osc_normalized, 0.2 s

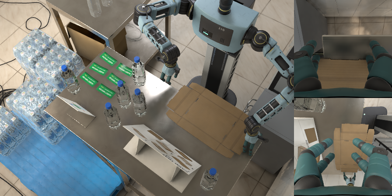R 457 -67 321, 2 0 -100, -100 2 -2, 40, tips 19 -28 131, 19 28 131, -19 27 131, -19 -28 131. L 403 476 19, 0 26 -97, 100 -4 -1, 110, tips 19 63 131, 19 -63 131, -19 -63 131, -19 63 131. Base. Camera 1236 439 1840, -35 -31 -88, -59 81 -5

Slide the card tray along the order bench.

[-0.266, 0.125, -0.226, -0.001, -0.008, -0.001, 0.28, 0.000, 0.000, 0.000, 0.000, 0.000, 0.000, 0.000, 0.000, 0.000, 0.000, 0.000, 0.000, -0.008, -0.136, 0.000, 0.004, -0.003, 0.009, -0.97, 0.000, 0.000, 0.000, 0.000, 0.000, 0.000, 0.000, 0.000, 0.000, 0.000, 0.000, 0.000, 0.000, 0.000, 0.000]
